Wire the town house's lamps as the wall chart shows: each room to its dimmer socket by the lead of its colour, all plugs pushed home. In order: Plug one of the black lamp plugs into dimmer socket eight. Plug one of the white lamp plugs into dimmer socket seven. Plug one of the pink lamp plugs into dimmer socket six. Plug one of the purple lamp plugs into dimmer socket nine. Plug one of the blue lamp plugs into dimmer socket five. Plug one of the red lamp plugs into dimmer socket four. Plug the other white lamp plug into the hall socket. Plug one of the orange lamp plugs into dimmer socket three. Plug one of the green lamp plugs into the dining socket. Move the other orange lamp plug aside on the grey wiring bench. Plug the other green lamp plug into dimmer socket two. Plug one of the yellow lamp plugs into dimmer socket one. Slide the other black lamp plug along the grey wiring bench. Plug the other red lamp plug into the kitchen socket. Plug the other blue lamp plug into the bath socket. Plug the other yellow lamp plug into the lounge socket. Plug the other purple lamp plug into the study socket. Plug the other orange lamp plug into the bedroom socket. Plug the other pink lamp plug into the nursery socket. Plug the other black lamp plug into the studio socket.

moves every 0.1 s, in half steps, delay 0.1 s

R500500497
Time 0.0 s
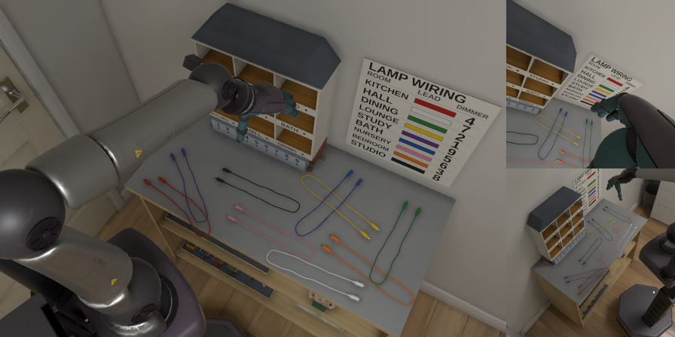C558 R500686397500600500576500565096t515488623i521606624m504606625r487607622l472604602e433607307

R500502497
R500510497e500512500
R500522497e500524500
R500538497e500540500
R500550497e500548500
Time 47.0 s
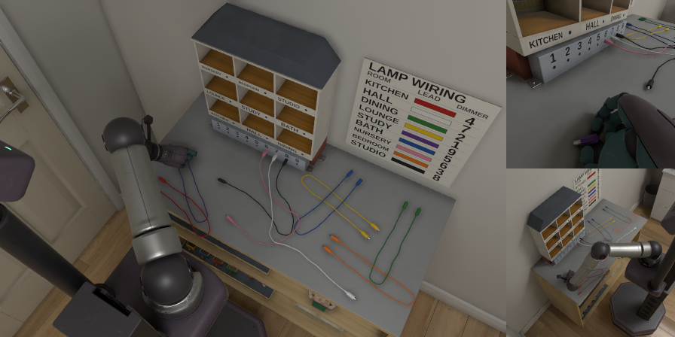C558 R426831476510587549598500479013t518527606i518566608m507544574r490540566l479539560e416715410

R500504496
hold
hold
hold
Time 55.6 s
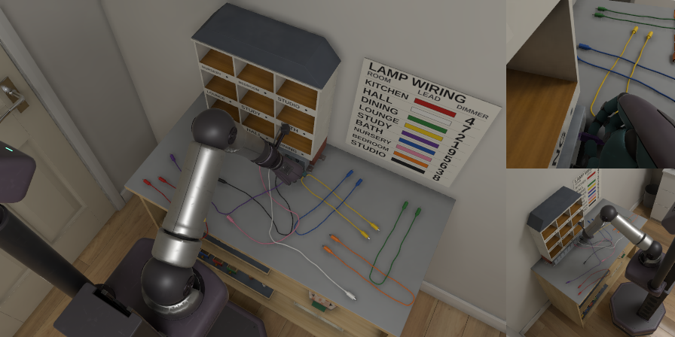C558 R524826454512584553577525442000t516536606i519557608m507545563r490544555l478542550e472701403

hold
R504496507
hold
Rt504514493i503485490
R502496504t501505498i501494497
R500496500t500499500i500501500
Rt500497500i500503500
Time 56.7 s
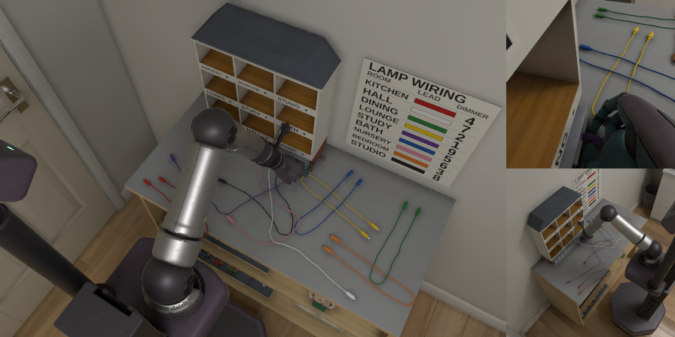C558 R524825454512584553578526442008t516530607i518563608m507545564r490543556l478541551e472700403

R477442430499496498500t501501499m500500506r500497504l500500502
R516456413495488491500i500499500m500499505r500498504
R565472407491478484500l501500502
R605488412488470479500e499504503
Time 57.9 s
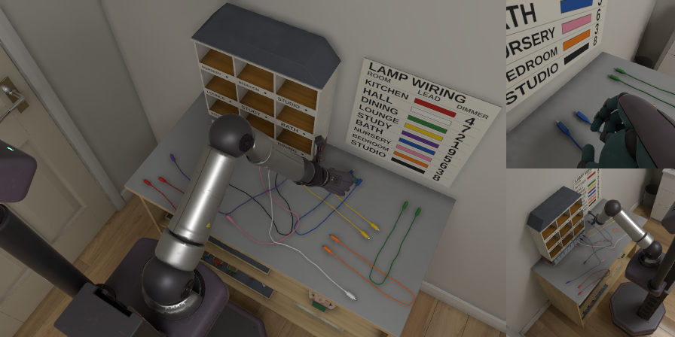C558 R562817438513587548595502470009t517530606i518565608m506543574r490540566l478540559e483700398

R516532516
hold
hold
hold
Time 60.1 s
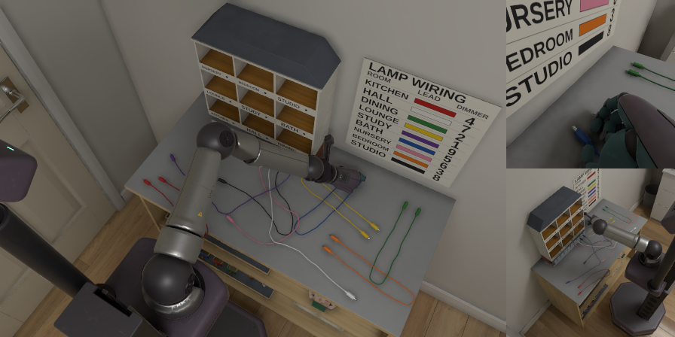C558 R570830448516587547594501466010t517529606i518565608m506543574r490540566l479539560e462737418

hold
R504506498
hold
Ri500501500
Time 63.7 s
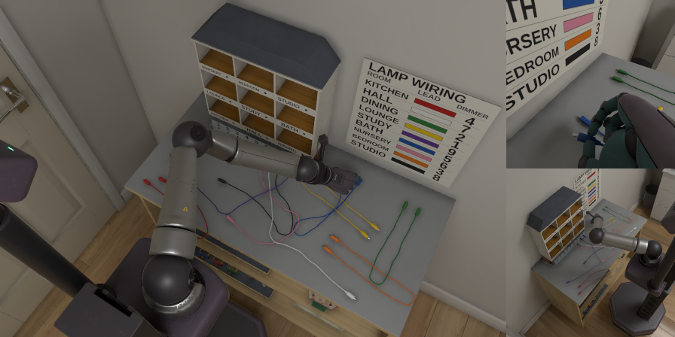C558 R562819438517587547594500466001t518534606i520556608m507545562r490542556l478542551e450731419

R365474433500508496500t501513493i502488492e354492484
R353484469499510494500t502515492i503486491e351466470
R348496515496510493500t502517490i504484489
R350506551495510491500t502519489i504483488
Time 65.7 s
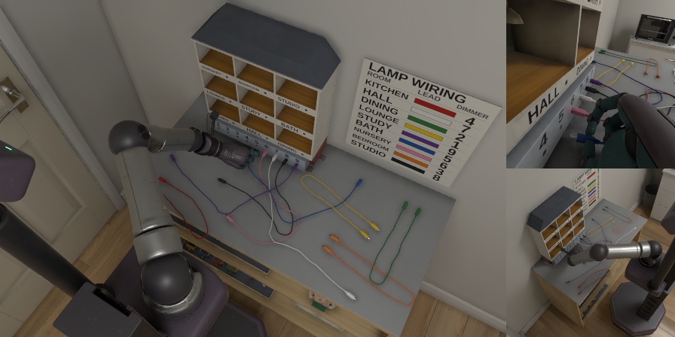C558 R487826467541585533584479449001t517535606i520556608m507545562r490543555l478542550e417721412

hold
hold
R503498496
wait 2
R510496506500496500500
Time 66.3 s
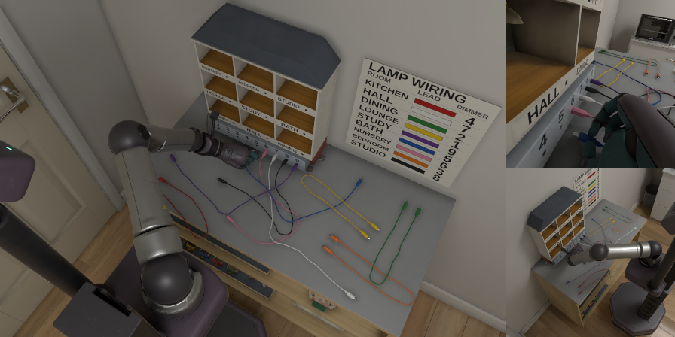C558 R487826467541585533584479449001t517534606i519557608m507545562r490544555l478542550e417721412

R515496515500490500500
R520496519
R516498516500492500500
R512498514
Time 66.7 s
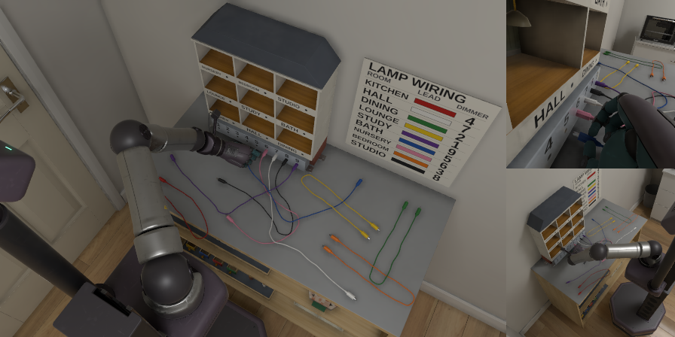C558 R489826469540585535586479453001t517534606i519557608m507545562r490544555l478542550e418721413

R509498511
hold
hold
hold
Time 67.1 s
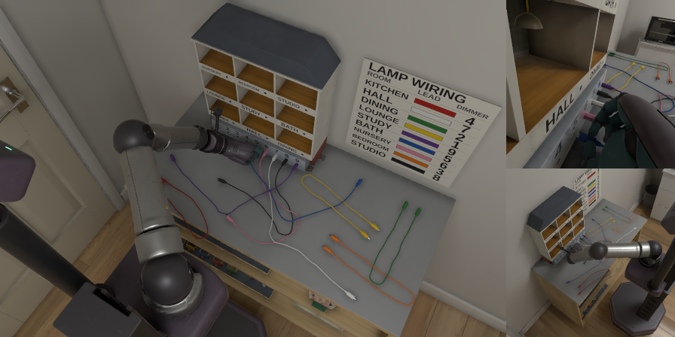C558 R490826472539585535586479454001t517535606i519557608m507545562r490544555l478542550e419721413

R501496502t502511494i502489494r500500501l501500501
R501494502t503513493i503488493e496504500
R503494505t503515491i503486491
R505494509t503517490i504484489
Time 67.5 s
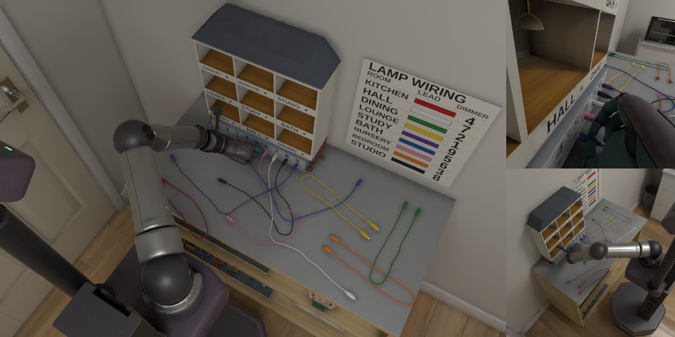C558 R490825472539585535586479454001t517535606i518557608m507545562r490543556l478542551e419721413

R509496511t503518489i504483488
R509496513
R510496515
R509496513
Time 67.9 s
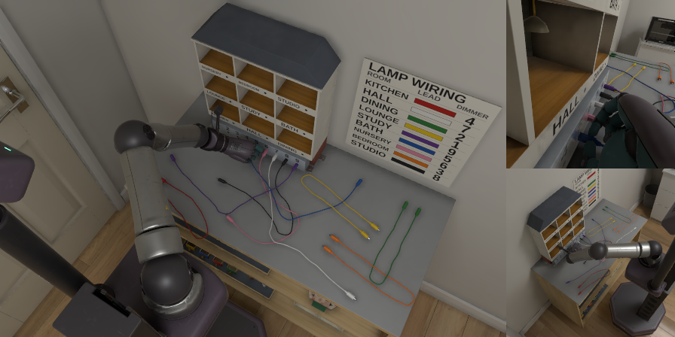C558 R491825473539585535586479454001t517535606i519557608m507545562r490543556l478542551e420722414

hold
hold
hold
Re511500503
Re528492505
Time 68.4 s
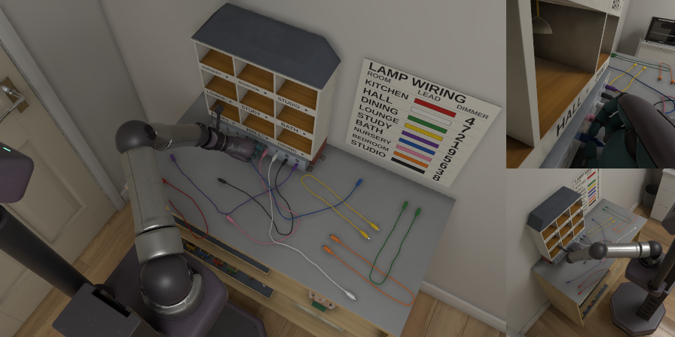C558 R491825474540585535586479454001t516535606i519557607m507545562r490543556l478542551e420722414

Re545486507
Re557482508
Rt503512493i502488493e557484508
R505498502t501503499i501497499e546486504
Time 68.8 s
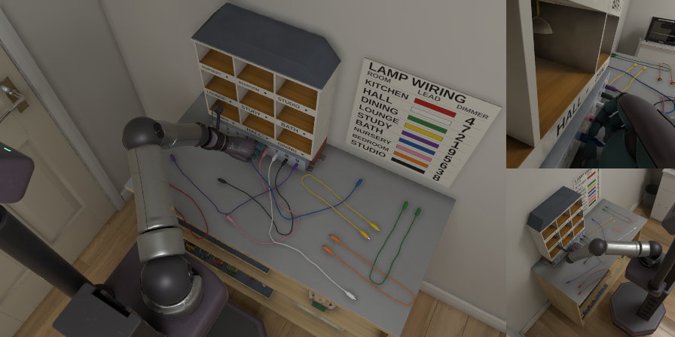C558 R491825474539585535586479454001t516535606i519556607m507545562r490543556l478542551e425720415

R502496499t500498500i499501500e529490502
Rt501496501i496504500e514496501
R498494492t501494501i498507500m500500501r500499501l500500501
R492476482t501494501i498507500m500499505r500498503l500498503
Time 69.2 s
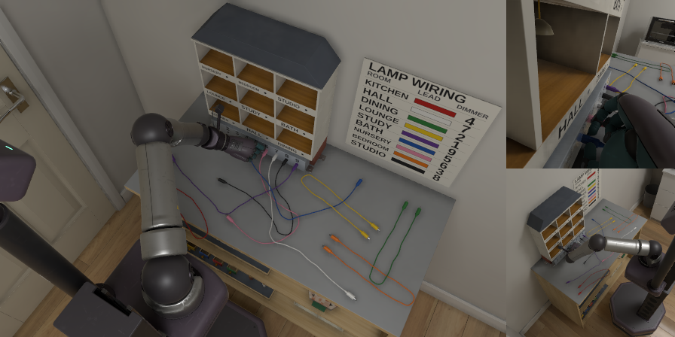C558 R492825474540585535586479454007t516531607i519560608m507545562r490543556l478542551e431718415

R484460470t501498500m500498507r500497504l501497504
R471446452m500498507r500498506l500499504
R458446441501494502500m500500506r500500504l500500503
R441456439503476505500t500501500m500500505r500500504l500500503
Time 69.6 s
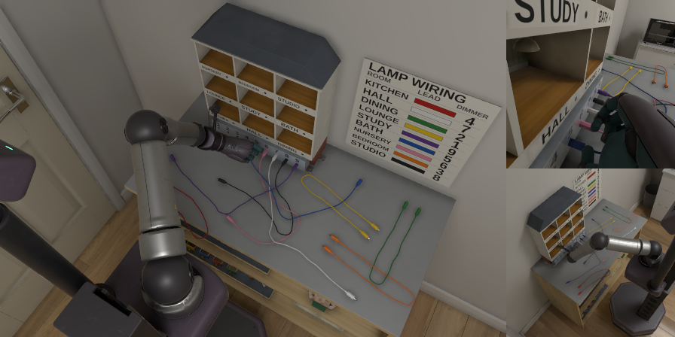C558 R488819469539585536586479454010t517529607i518564608m507543570r490540562l478540556e430712413

R427472442504458507500
R417486450504444511500r500500502e426442445
R410494456502436512500r500500502l501500501
R402498458502434515500
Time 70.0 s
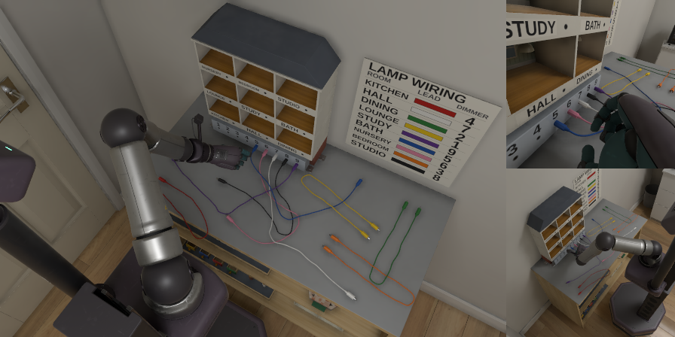C558 R476814461526585546596484476010t517529607i518565608m507543574r490540565l478540558e421700404

R389500456499436514500l500500501
R376502450499440514500
R365502446498446513500
R358502446499452510500
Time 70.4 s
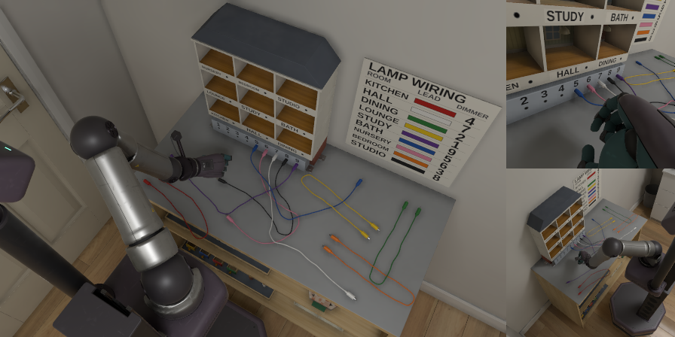C558 R456814454501586551599491512010t517529607i518565608m507543574r490540566l478540559e408694395

R355502448498458508500
R355502448498462508500
R357504449498464508500
R367514454498462508500e464498467
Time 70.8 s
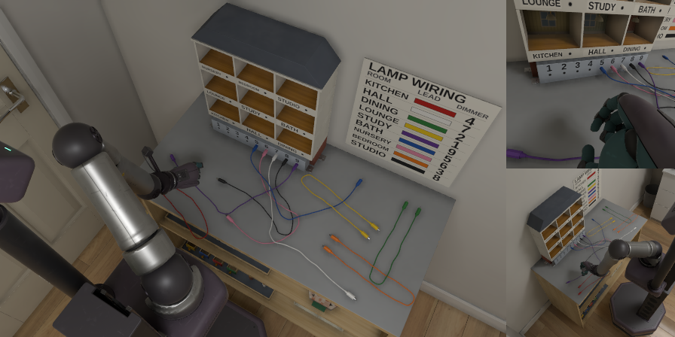C558 R431815446485587548593497536010t517529607i518565608m507543574r490540566l478540559e402689387

R389528465498460505500e469516490
R430546486499460503500
R468550500498466501500
R491538505499476503500
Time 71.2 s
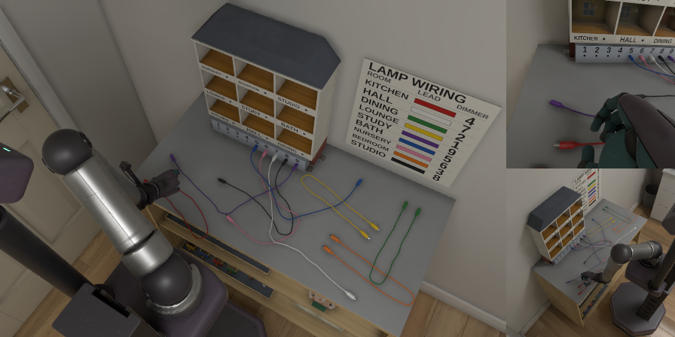C558 R413820441473587542583499556010t517529607i518565608m507543574r490540566l478540559e397690384

hold
hold
hold
hold
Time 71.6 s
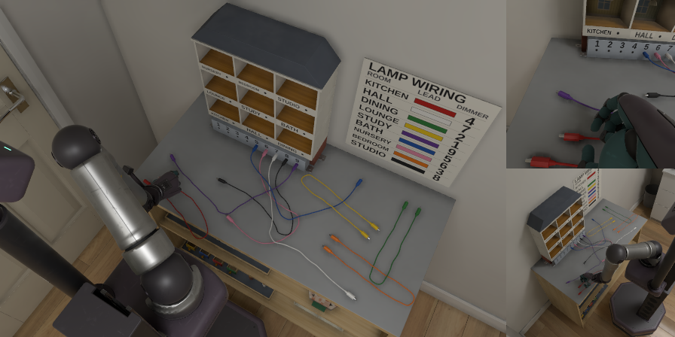C558 R413824441469586539578500562010t517529607i518565608m507543574r490540566l478540559e399694389

R495514519
R486530537
R484544541
R489544529
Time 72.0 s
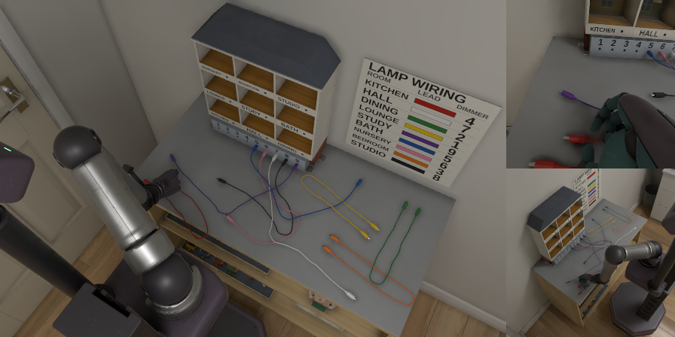C558 R411827445469586539579500562010t517529607i518565608m507543574r490540566l478540559e398696391

R495532512
hold
R500504500
hold
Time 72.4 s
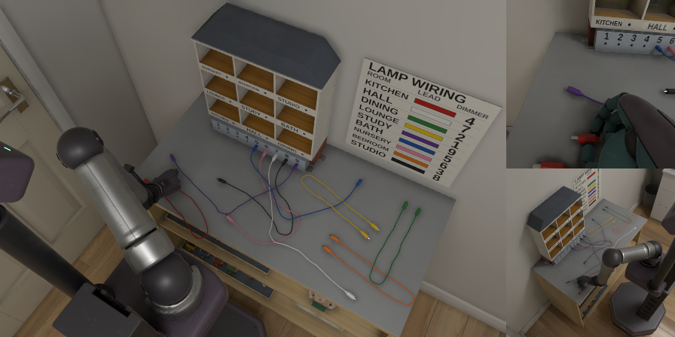C558 R410831448469586539579500562009t517529606i518565608m507543574r490540566l478540559e397702394

hold
hold
R499500498t500505500i500495500
hold
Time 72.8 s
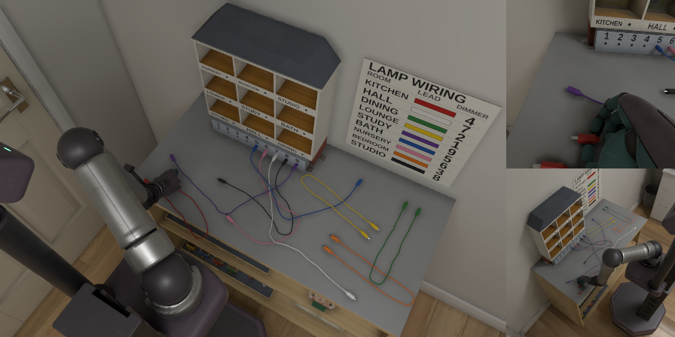C558 R410831448469586539579500562009t517529606i518564608m507543574r490540566l478540559e397702394

R500498500i501495500
Ri501495500
Ri501495500
R501496497t500498500i500499500
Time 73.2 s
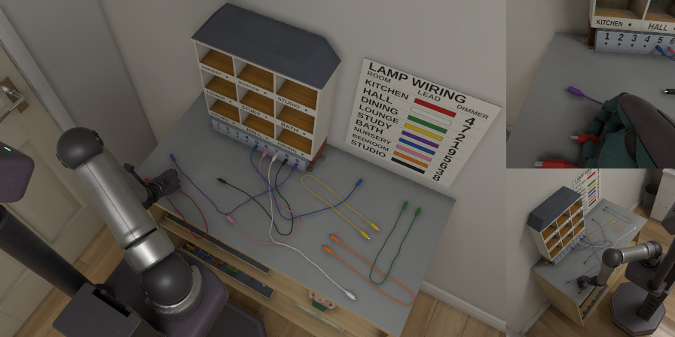C558 R410831448469587539579500562002t518533607i519558608m507543574r490540566l478540559e397702394

R501484497t501507496i501492496m500500499r500500498l501500499
R501470497t502515492i503486491m500500497r500500497l501500497
R501458497t502520489i504482488r500500497
R501458497t501517490i503485490m500500497r500500497l501500498
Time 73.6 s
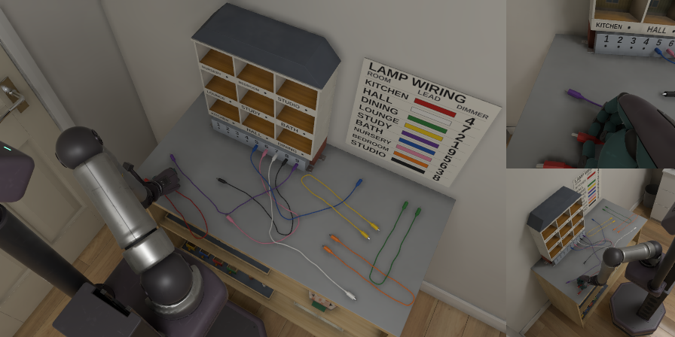C558 R410828448469586539578500562000t518534606i519556607m507543572r490540564l479540557e397700393

R501470497t501513493i503488493m500500497r500500497l501500498
Rt500509496i502492496m500500497r500500497l500500498
Rm500500497r500500497l500500498
Rm500500497r500500497l500500498
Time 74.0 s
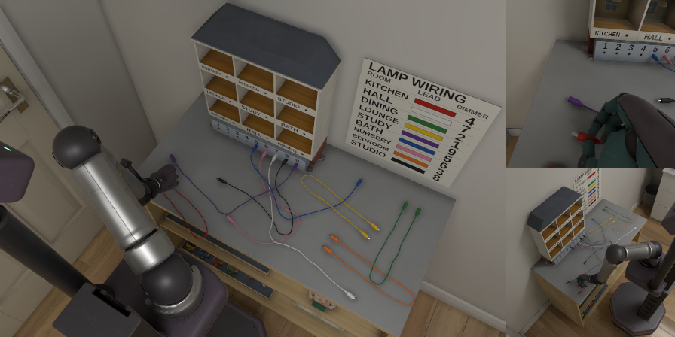C558 R410824448469586539579500562000t519535606i519556608m507543568r490540561l479540555e399695390

Rm500500497l500501498
Ri500491495m500500497r500501498l500501498
R504486500500508500500
R512464500501520497500m500501498r500501499l500501499
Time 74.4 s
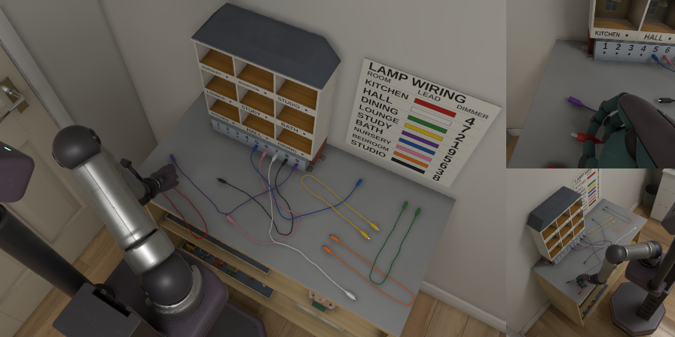C558 R410824448469587539579500562000t518535607i519556608m507543565r490541558l479541552e399695390

R533452507503536496500e468476451
R570460514503548494500m500501499r499501499l500501499
R601478522504558491500
R624492530505564488500t501511494i502490494r499501499
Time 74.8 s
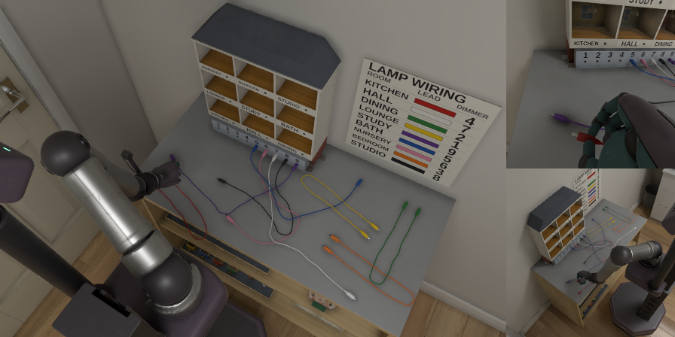C558 R420817450482587547591497540000t518535607i519556608m507545563r490542557l478542551e395693384

R632498532504566486500t502513492i503488492r500502499
R636500532504566486500t502514491i503486491
R636502532501566486500t501512493i503488492
R638502531499566487500t500508496i502491495m500501499
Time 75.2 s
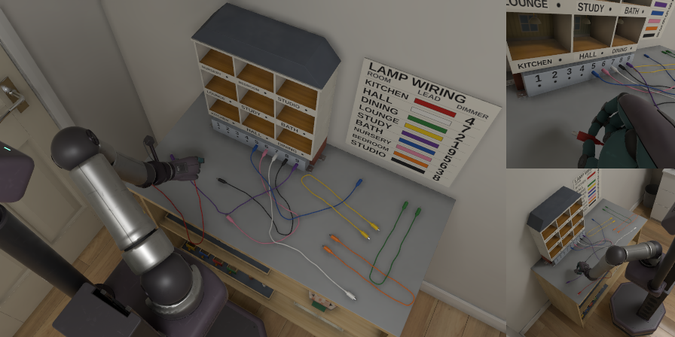C558 R440817456504586551599490509000t519535606i519556608m507545563r490543556l478542551e397696390

R636504532498566488500
R633506534498566488500
R620514539497560490500
R600526548498550492500e567576563
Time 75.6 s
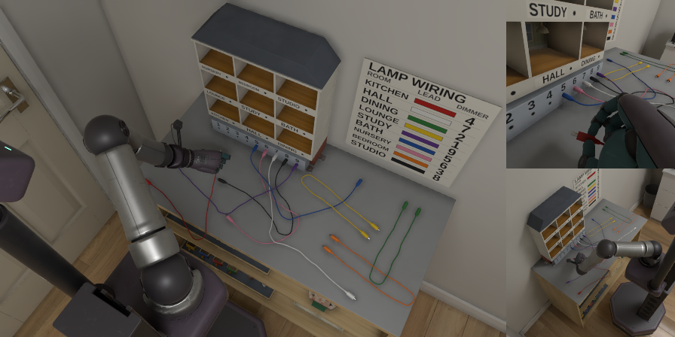C558 R464818462529585544594482472001t518535606i519556608m507546562r490543556l478542551e410702402

R576536551497538495500e556584556
R556540551499528498500
R536532540500518500500t501510494i502489493m500499501
R519518522t501512493i502488492
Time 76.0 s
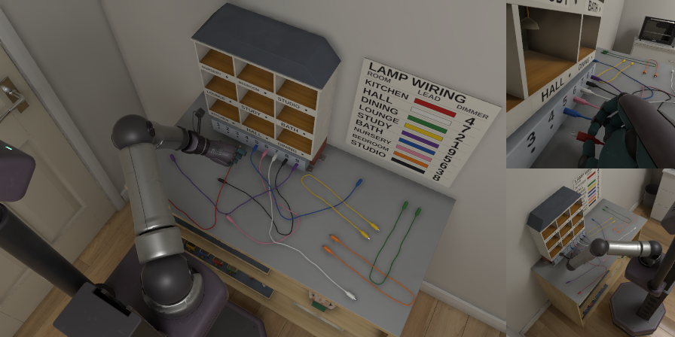C558 R477824470540585534585479452001t518535606i519556608m507546562r490543556l478542551e421715412

Rt501514492i503486491
R502500499502500499500t500510495i502490494m500501499
Rt501508496i502491495
hold
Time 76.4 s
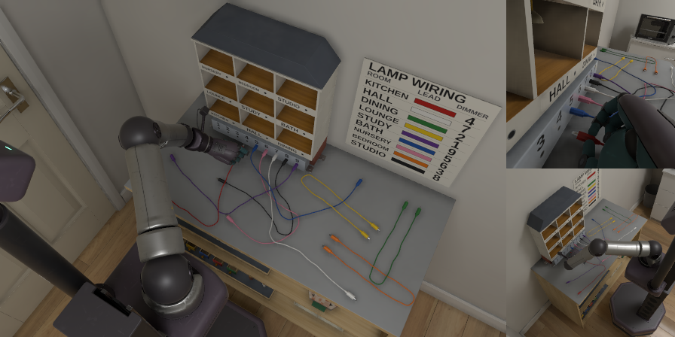C558 R478826472541585533584479449001t518535606i519556608m507545562r490543556l478542551e424719414

R502500499m500500501
R507500508
R511500517500502500500
R513500520
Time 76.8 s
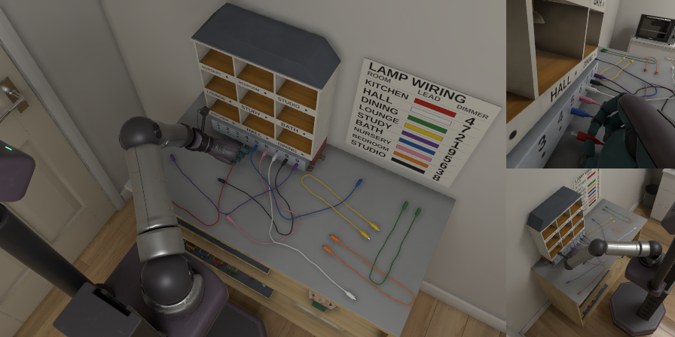C558 R479826473542585534584479449001t519535606i519556608m507546563r490543556l478542551e424720414

R512500518
R510498515
R509498511
hold
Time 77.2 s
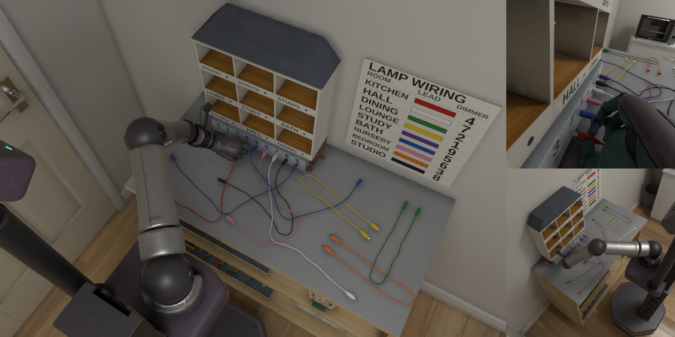C558 R481826476542585533583479449001t519535606i519556608m507546563r490543556l478542551e426722415

hold
Rt501510495i502489493
Rt501512494i502487491
Rt501514493i503486490
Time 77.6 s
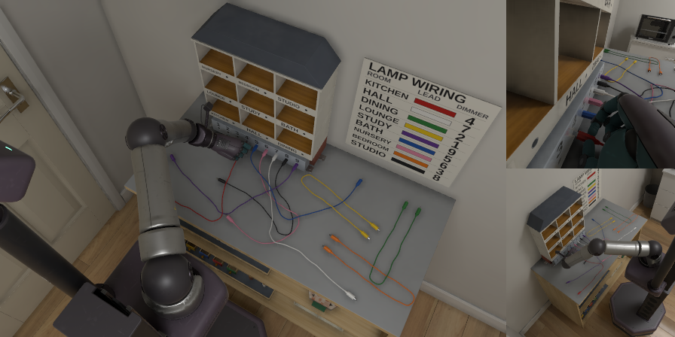C558 R481826476542585533583479449001t519535606i519556608m507546563r490543556l478542551e427722415

Rt501516491i503484488
R502496499
R502492499i504483488
R502492504t502518489i504482486
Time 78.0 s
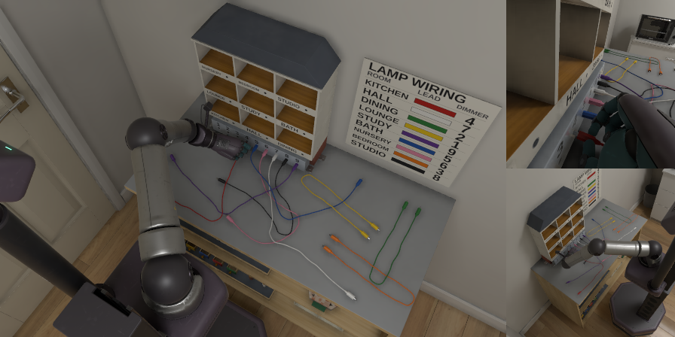C558 R481826477542585533583479449001t518535606i519556608m507546563r490543556l478542551e427722415

R504492507
R508494510
R509494511
R509494513
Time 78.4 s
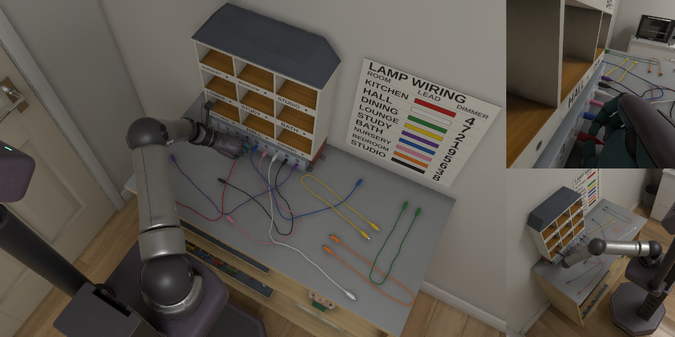C558 R481826477542585533583479449000t518535606i519556608m507546563r490543556l478542551e427722416

R510494515
R509496513
hold
hold
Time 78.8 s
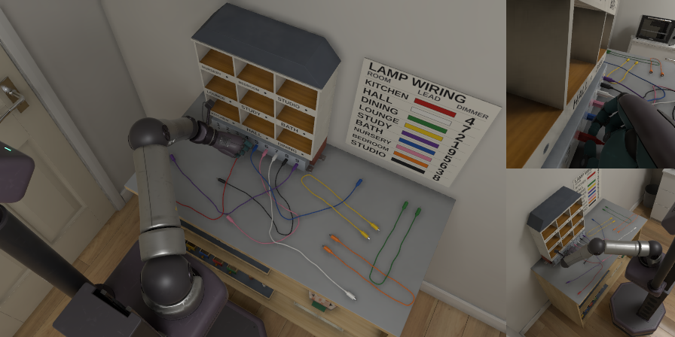C558 R482826478542585533583479449000t517535606i519556608m507546563r490543556l478542551e428723416

hold
R503496505t503514493i503485490
R500494500t501505498i501495497
Rt500499500i500501500
R501492497t500496500i500503500
R494478485t500494500i499505500
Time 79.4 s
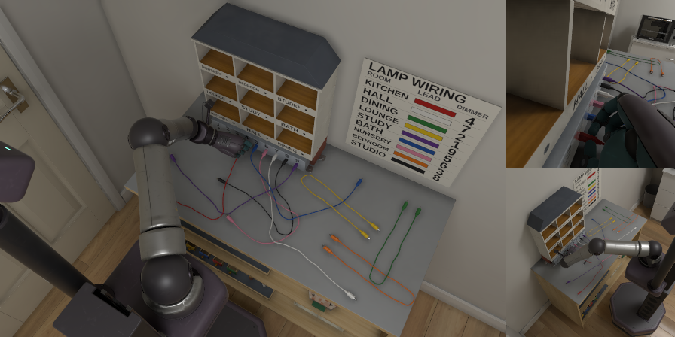C558 R482825479542585533583479449001t517535606i519557608m507546563r490543556l478542551e428723416

R485460469t501493502i499508500m500499505r500498504l500498504e480456484
R474444448500502500500t501497501i499506500m500498507r500499503l500499503e471434473
R473440426500506500500t501500500i500503500m500498507r500498506l501498506e470424466
R498454398501516502500m500500506r500499504l501499503e486426467
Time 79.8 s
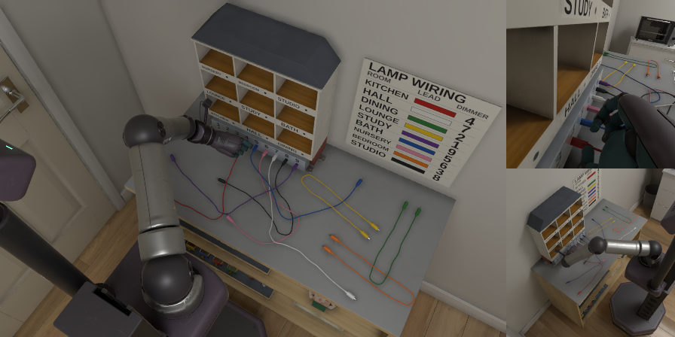C558 R480820475542584533583479449011t517528607i518564608m507544567r490542559l478540553e426717414

R534472376502528504500m500500504r500500504l500500503e506436474
R568488362503538505500r500500502l500500502e527448483
R584494358504544507500m500500501r500500502e539458488
R589498355506546506500r500500502l500500502
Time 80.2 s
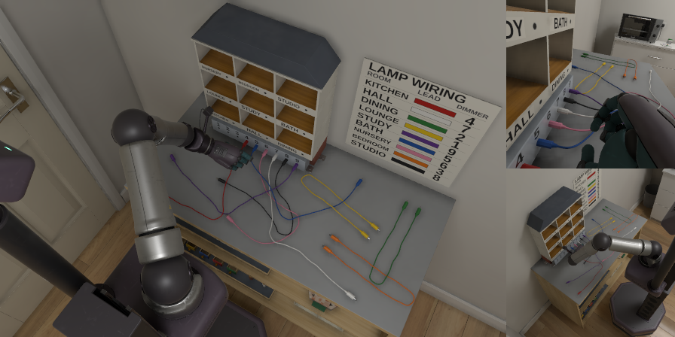C558 R483814457544585529576481438010t518529606i518565608m507544573r490541563l478540557e425705409

R589498355505546504500r500500502
R589500355505546504500r500499501l501500501
R592498356505546504500r500499501e561476494
R592500356506546503500e562480493
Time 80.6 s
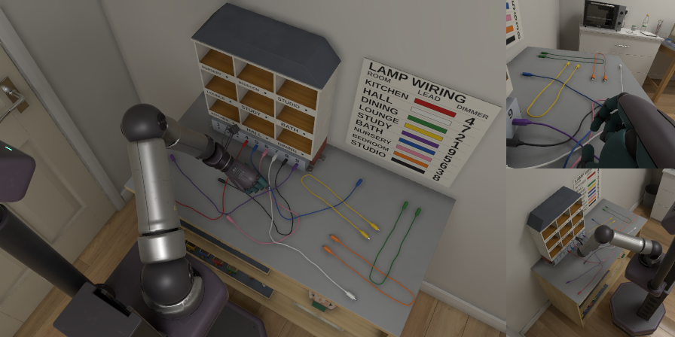C558 R498814433548585520558485420010t518529606i518565608m507544574r490541566l478540559e433699407

R590498357506546503500e567484493
R590500357506546503500e575486491
R590498357506546503500e581488490
R592500356506546503500e587492488
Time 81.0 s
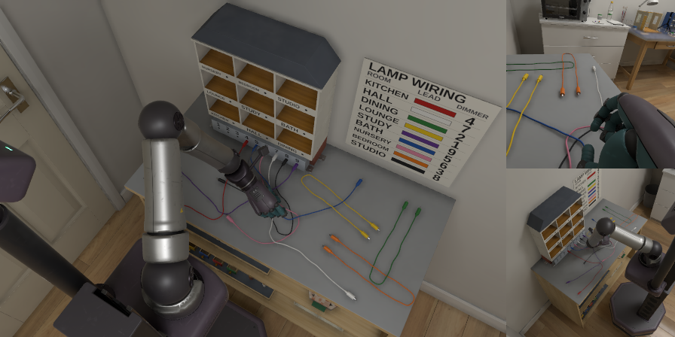C558 R513814409550586510535490407010t518530606i518565608m507544574r490540566l479539560e444696406

R591498354505546502500e593496485
R591500354507546501500e600498479
R592500356507546501500e619494464
R592500356507546501500e625496454
